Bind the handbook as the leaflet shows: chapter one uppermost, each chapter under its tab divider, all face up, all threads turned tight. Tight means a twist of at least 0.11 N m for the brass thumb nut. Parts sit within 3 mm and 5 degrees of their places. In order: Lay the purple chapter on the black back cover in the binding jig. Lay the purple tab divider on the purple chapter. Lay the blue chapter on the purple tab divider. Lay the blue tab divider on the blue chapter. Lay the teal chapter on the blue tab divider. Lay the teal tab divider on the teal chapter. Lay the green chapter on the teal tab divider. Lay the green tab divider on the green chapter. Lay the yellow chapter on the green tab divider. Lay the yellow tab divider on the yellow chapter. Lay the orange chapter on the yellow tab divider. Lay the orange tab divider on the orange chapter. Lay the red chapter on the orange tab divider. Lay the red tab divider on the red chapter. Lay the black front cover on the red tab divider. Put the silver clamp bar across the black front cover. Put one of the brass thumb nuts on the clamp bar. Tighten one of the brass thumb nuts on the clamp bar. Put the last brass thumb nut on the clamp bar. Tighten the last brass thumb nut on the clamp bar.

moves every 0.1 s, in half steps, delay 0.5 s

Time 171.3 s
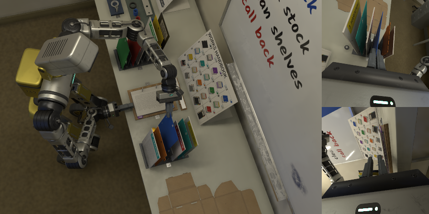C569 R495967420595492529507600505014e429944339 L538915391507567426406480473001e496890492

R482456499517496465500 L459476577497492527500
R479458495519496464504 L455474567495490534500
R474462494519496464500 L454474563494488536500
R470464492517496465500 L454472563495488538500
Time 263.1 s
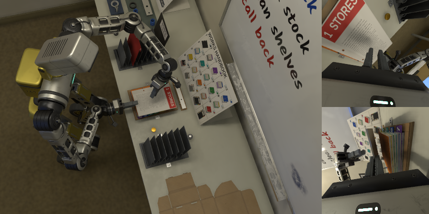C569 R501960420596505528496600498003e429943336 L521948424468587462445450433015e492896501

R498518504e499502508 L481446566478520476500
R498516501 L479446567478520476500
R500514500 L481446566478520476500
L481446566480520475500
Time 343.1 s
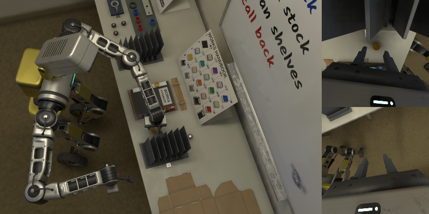C569 R476922307500600500519500402044e406878292 L524970388500600500400500491049e491897450

L499536498
L500522500
L500514500
hold
hold
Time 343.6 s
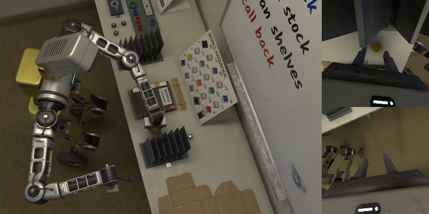C569 R476922307500600500519500402044e406878292 L523975388500600500400500491049e489900447

hold
L500500500500500500460
L500500500500500500460
L500500500500500500468
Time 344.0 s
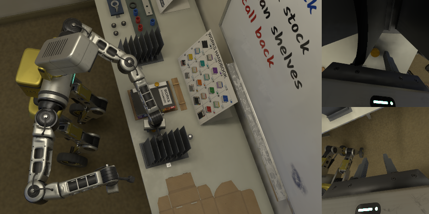C569 R476922307500600500519500402044e406878292 L523980388500600500400500491049e488902446

hold
hold
hold
hold
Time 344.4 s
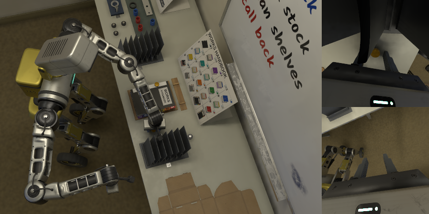C569 R476922307500600500519500402044e406878292 L523980388500600500400500491024e488902446

hold
L500468500
L500434500
L500408503500496500500
L498398504500490500500e526442528
L497388510500470500500e523434532
L496380515498448501500e522432534
L494378522500426503500
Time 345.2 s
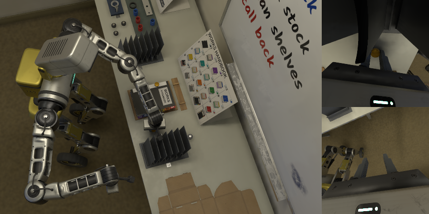C569 R476922307500600500519500402044e406878292 L523975388501600500400501491024e490898449

L492380530501412502500
L488394545501406502500
L486416562498404501500
L479446584498404501500e507466591
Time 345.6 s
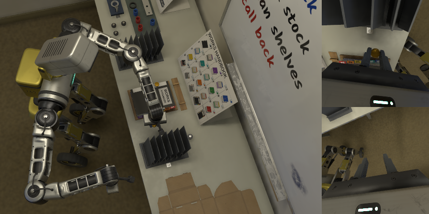C569 R476922307500600500519500402044e406878292 L523953389501600500403501476024e495885456

L475468602501404502500e500474606
L471488617501404502500e491488620
L472500624500404503500e482498622
L470508626500404503500e470502623
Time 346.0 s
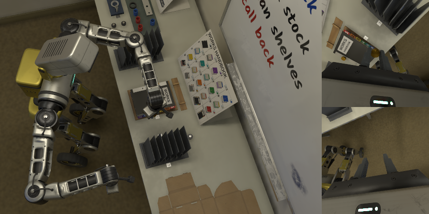C569 R476922307500600500519500402044e406878292 L521929397501600500437501423024e498874468

L473514619500404503500e462502614
L476536599501406502500e463514591
L481558576501406502500
L489588550501404502500
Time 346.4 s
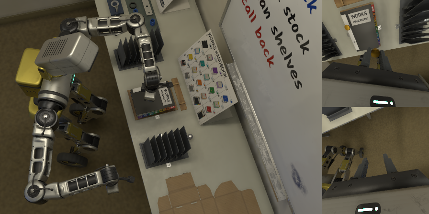C569 R475922307500600500519500402044e406878292 L515923419502600500502500400024e496870493

L494610529498408501500
L496624515500428500500
L497622510500450500500e497554500
L499594506500474500500e499538496
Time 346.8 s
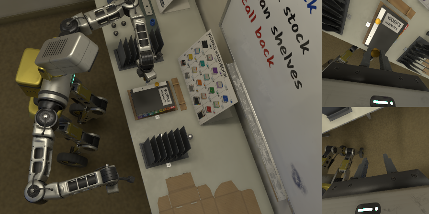C569 R475922307500600500519500402044e406878292 L510928442501600500566499424024e488873513

L500558503e499522498
L498526501
L500508500
hold
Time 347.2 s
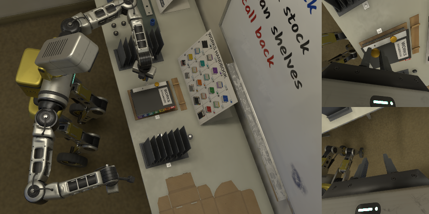C569 R476922307500600500519500402044e406878292 L508952448500600500597500474024e487885515

hold
L497500485
L496502471
L496504471
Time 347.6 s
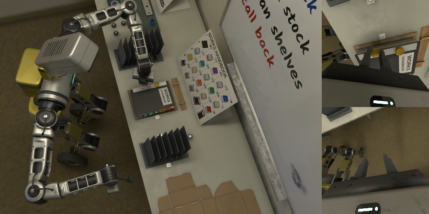C569 R476922307500600500519500402044e406878292 L508963449500600500598500481024e487888515

L498502480
L499504491
L500506497
L500510500
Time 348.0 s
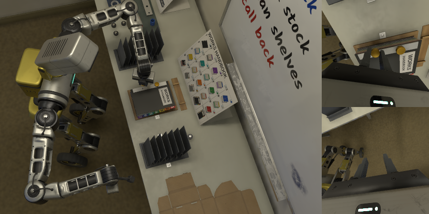C569 R476922307500600500519500402044e406878292 L508963446500600500598500481024e488888512

L500512500499508498500
L500508500499546498500
L500502500500588500500e503488498
L500502500500610500500
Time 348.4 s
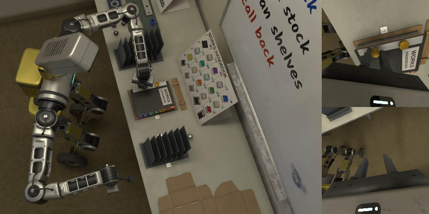C569 R476922307500600500519500402044e406878292 L507964443500600500598500481024e489889510

L500502500500614500500
L500502500500614500500e503488498
L500502500502614499500
L500502500502614499500
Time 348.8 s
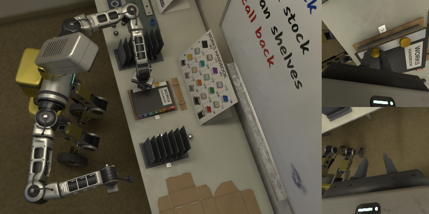C569 R476922307500600500519500402044e406878292 L507965443500600500587500451024e489889510

L500502500500614500500e504490495
L500502500500614500500
L500502500500614500500
L500502500500612500500e504486495
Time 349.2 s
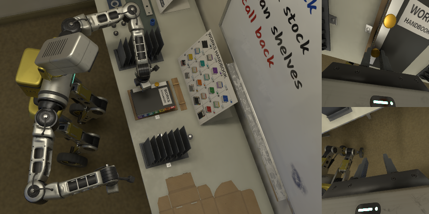C569 R475922307500600500519500402044e406878292 L507965443500600500521500402024e490887509

L500502500502612499500
L500502500502614499500
L501502502500614500500
L501502502500614500500e502492496
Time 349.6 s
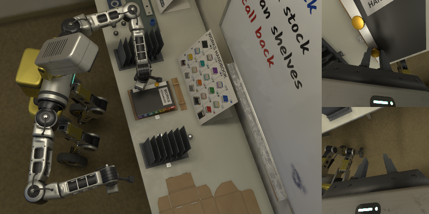C569 R475922307500600500519500402044e406878292 L507965443500600500442500419024e490885509

L501502502500614500500
L501502502502614499500
L501502502500614497500e502492496
L501502502499614498500
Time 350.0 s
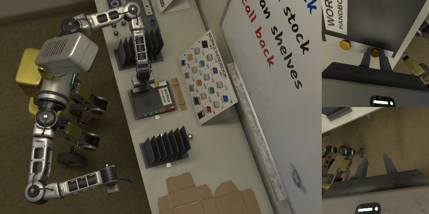C569 R476922307500600500519500402044e406878292 L507965443500600500401500488024e491883508

L501502502500614500500
L501502502500614500500e502492496
L501502502500614497500
L501502502500614497500
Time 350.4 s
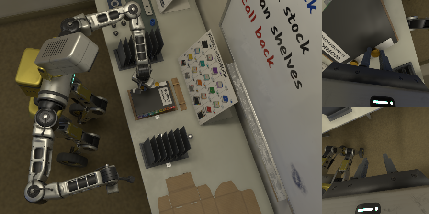C569 R475922307500600500519500402044e406878292 L507965443500600500425500566024e491881507

L501502502500614500500e504490495
L500502500500614500500
L500502500500606500500
L500502500500566500500
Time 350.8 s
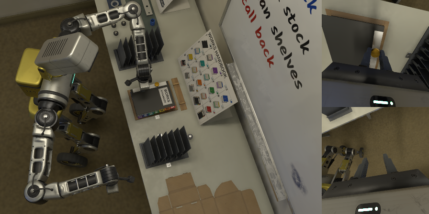C569 R475922307500600500519500402044e406878292 L507965443500600500499500600024e492879506

L500502500500524500500
hold
L500502500500500500500
L500502500500492500510
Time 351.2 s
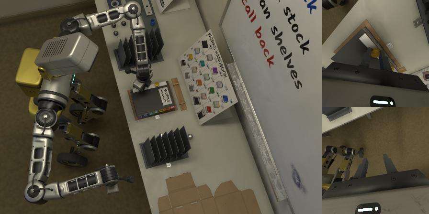C569 R476922307500600500519500402044e406878292 L507965443500600500572500569024e492878506

L500502500500454500500
L502500499500410500500e502502499
L502498499500390500500
L500498500500386500500
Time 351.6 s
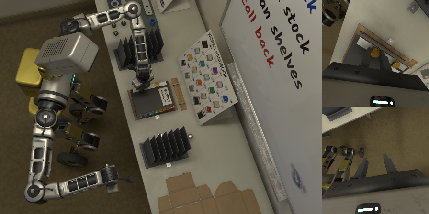C569 R475922307500600500519500402044e406878292 L507965443500600500580500561024e492878506

L498500501500386500500e498508504
L500500500500386500500
L502500499500386500500e500504500
L500502500500386500500
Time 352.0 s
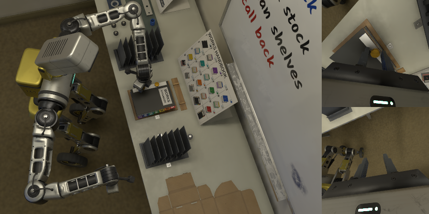C569 R476922307500600500519500402044e406878292 L508965443500600500537500593034e492878506

L500500500500388500500
L500500500500388500500e497506507
L500500500500386500500
L500500500500386500500
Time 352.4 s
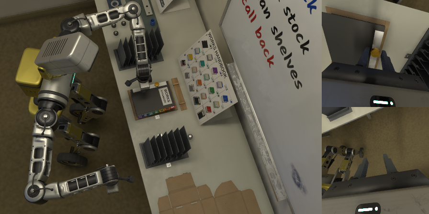C569 R476922307500600500519500402044e406877292 L507965443500600500456500590034e492880507

L500500500498386501500e498506504
L500500500498386501500
L500500500500386500500
L500500500500386500500e498510501
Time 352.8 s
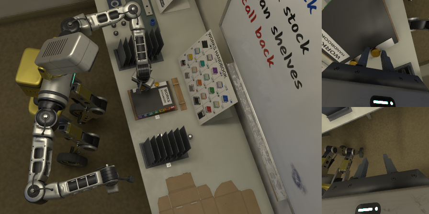C569 R475922307500600500519500402044e406878292 L508965443501600500404501528034e491882507

L500500500500386500500
L500500500500386500500e498508501
L500502500500388500500
L500500500498388501500e496510505
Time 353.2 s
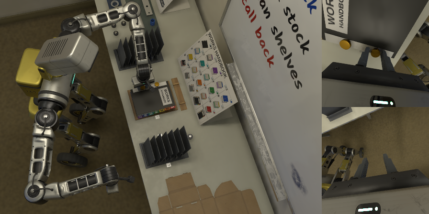C569 R476922307500600500519500402044e406878292 L507965443500600500415500447034e491884508

L500500500498386501500
L500500500500386500500e498508501
L498502501500386500500
L500500500500386500500
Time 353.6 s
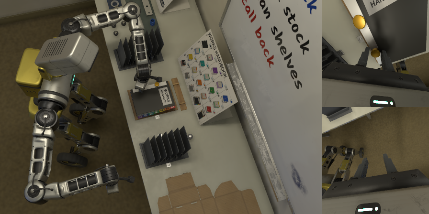C569 R476922307500600500519500402044e406878292 L508965443501600500483500402034e490886509

L500500500500386500500e498506501
L500500500500402500466
L500498500500480500500
L500500500500564500500
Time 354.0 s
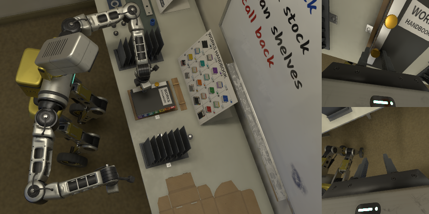C569 R476922307500600500519500402044e406878292 L507966443500600500561500421034e490888509

L500500500500606500500
L500500500500614500500e503488498
L500500500500614500500
L500500500500614500500e503486498
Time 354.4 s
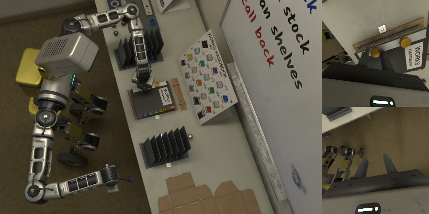C569 R476922307500600500519500402044e406878292 L507966443500600500594500466024e489889510

L500500500500614500500
L500500500500614500500
L500500500500612500500e503486498
L500500500500612500500
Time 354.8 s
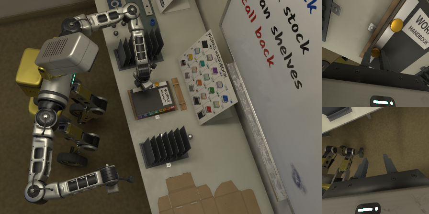C569 R476922307500600500519500402044e406878292 L507966443500600500541500409024e490888509

L500500500500614500500
L500500500499614498500e502488499
L500500500499614498500
L500500500502614499500
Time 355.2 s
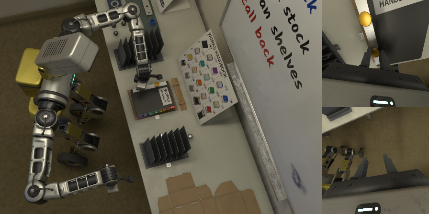C569 R475922307500600500519500402044e406878292 L507966443500600500460500408024e490885508

L500500500502614499500
L500500500500614500500e502488499
L500500500500614500500
L500500500500614497500
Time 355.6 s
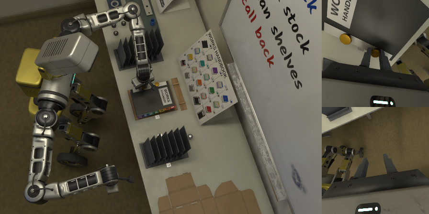C569 R476922307500600500519500402044e406878292 L507966443500600499405500468024e491883508

L500500500499614498500e502490496
L500500500500614500500
L500500500500614500500
L500498500500614500500
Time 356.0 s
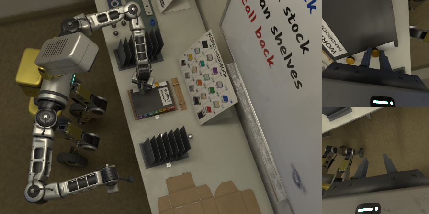C569 R476922307500600500519500402044e406877292 L507966443500600500413500549024e491881507

L500498500500614500500e502492496
L500498500500614500500
L500498500500614500500e503490498
L500498500499606498500
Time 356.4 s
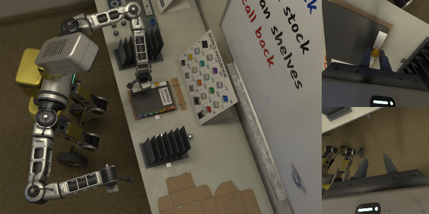C569 R476922307500600500519500402044e406878292 L507966443500600500478500598024e492880506

L500498500500566500500
L500498500500524500500
hold
hold
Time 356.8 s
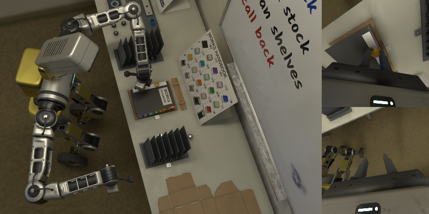C569 R476922307500600500519500402044e406878292 L507966443500600500558500581024e492878506

L500498500500500500500
L500498500500492500510
L500498500500454500500e501498502
L500500500500412500500
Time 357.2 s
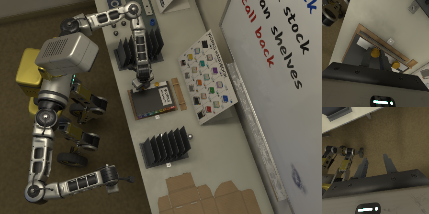C569 R476922307500600500519500402044e406878292 L507966443500600500579500561024e492878506

L500502500500392500500
L500502500500386500500e500502503
L501500502500386500500
L500498500500386500500
L498500501500386500500
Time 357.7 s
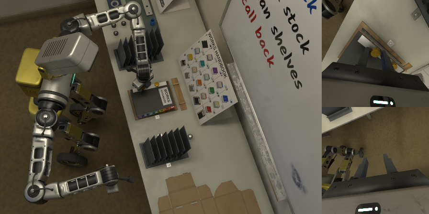C569 R476922307500600500519500402044e406877292 L507965443500600500556500583034e492878506

L500500500500386500500e500504500
L500500500500386500500
L500500500500388500500
L498502501498388501500
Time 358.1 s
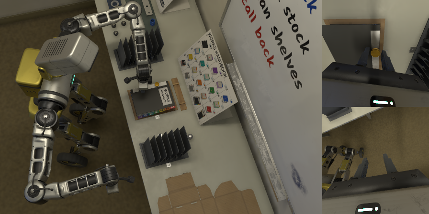C569 R476922307500600500519500402044e406878292 L508965443500600500475500597034e492880507

L500500500498386501500e498506504
L500500500500386500500
L502500499500386500500
L500500500500386500500e498510501
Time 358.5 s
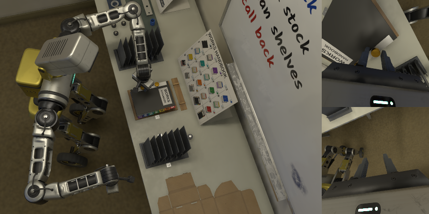C569 R476922307500600500519500402044e406878292 L507966443501600500412500547034e491881507

L500500500500386500500
L499500498498386501500e498508501
L500500500498386501500
L500500500500386500500
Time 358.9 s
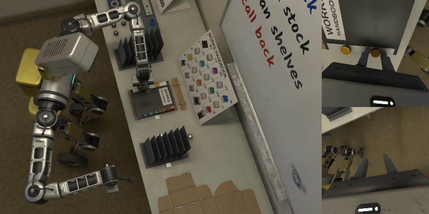C569 R476922307500600500519500402044e406878292 L507966443501600500406500466034e491883508

L500500500500386500500e498508501
L500500500500388500500
L500500500500388500500
L500500500500386500500e496512505
